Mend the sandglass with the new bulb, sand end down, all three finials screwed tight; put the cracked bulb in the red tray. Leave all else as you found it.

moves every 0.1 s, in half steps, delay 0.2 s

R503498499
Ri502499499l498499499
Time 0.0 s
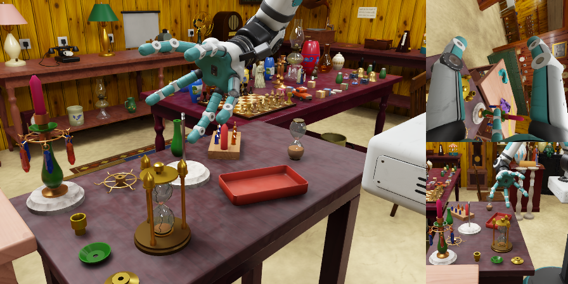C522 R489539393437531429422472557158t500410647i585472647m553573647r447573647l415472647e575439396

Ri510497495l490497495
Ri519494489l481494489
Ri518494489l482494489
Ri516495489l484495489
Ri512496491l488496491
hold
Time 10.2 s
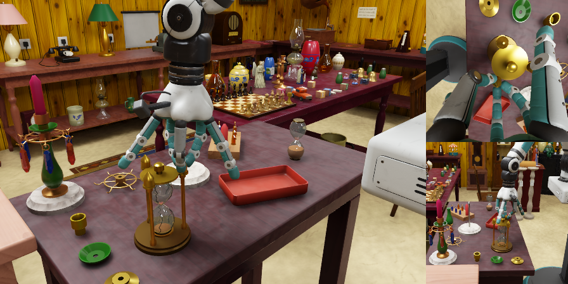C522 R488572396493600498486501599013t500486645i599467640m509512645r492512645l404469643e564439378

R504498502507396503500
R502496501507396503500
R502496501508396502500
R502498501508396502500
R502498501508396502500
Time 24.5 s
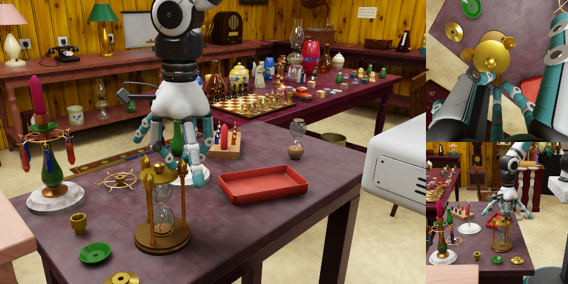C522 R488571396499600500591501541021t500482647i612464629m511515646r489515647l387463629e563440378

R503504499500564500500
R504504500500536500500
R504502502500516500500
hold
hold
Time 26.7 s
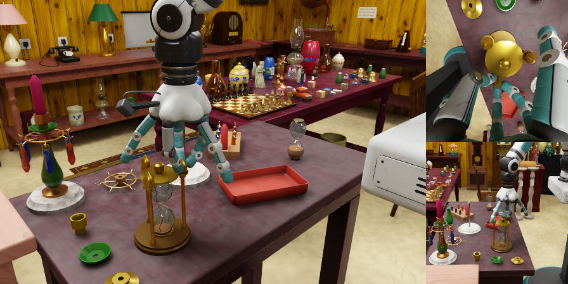C522 R488572396500600500519500598013t500486646i598468640m509512646r492512647l403469641e562440378

R503496499500396500500
R503496499500396500500i496501502l503501502
R503498499500396500500
R503498499500396500500
R503496499500396500500
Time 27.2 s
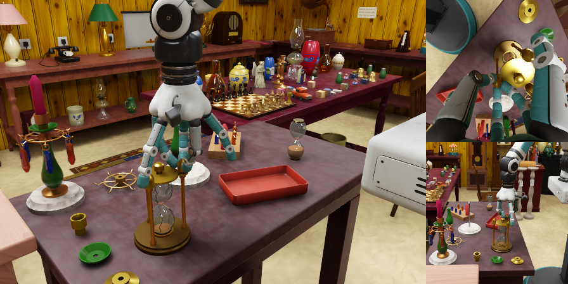C522 R488572396500600500428500569013t500486646i590471645m508512646r492512647l410471645e562440378

R503496499500396500500
R503498499500396500500
R503498499500396500500m494489493l499500499
R503496499500396500500
R503496499500396500500
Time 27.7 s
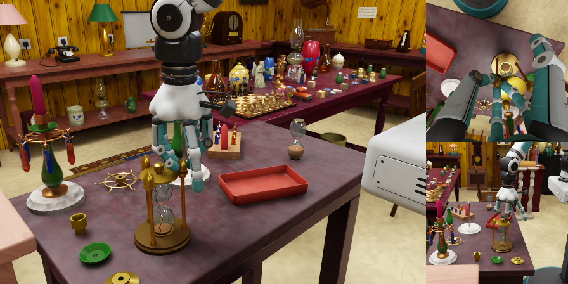C522 R488572396500600500403500477013t500486647i589471645m508512646r491512647l410471645e562440378

R503498499500396500500l501500500
R503498499500396500500
R503496499500396500500
R503496499500396500500
R503498499500396500500
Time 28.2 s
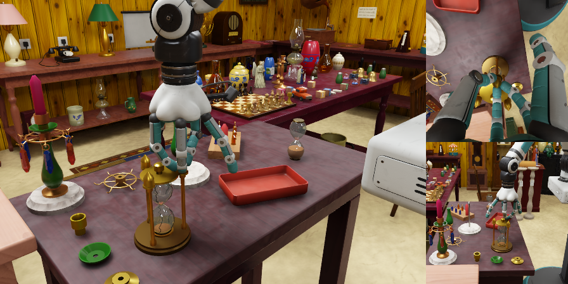C522 R488572396500600500466500406013t500486647i589471645m508512646r491512647l411471645e562440378

R503498499500396500500
R504496500500396500500
R504496500500398500500
R503498499500404500500
R503498499500416500500
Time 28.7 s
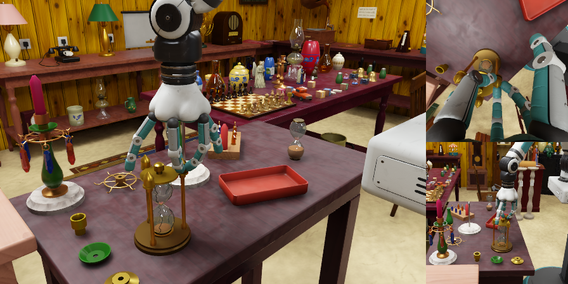C522 R488571396500600500561500420013t500486647i589471645m509512646r492512647l411471645e562440378

R504498500499444502500
hold
R503498499500496500500
hold
hold
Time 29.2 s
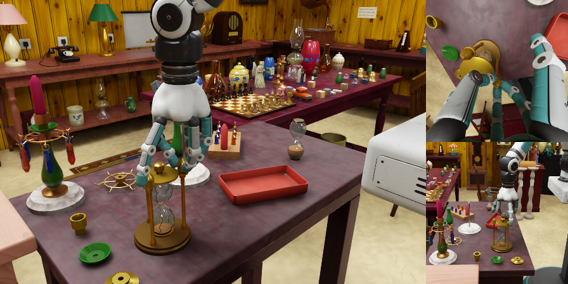C522 R488571396500600500592500461013t500486647i589471645m509512646r492512647l411471645e562440378

R504496502
R504492502
R503492499
hold
hold
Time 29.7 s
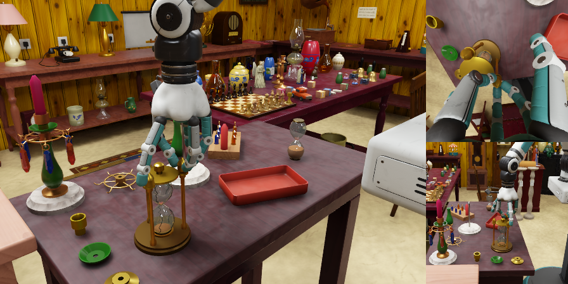C522 R488571396500600500592500462013t500486647i589471645m509512646r492512647l411471645e562440378

R502482501
R503466499500502500500
R504460500500512500500
R508462502500526500500
R515462505500550500500
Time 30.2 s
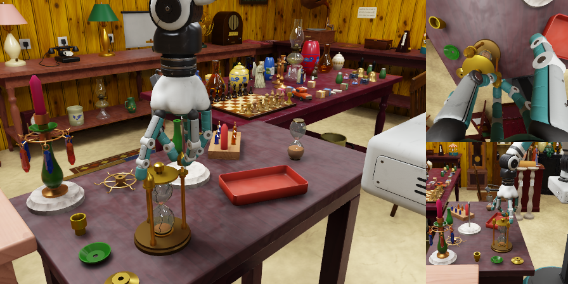C522 R488566396500600500592500460013t500486647i589471645m509512646r492512646l411471645e565438377

R526460510500572500500
R540468514500584500500
R548482516500590500500
R548502516500590500500
R543518516500586500500
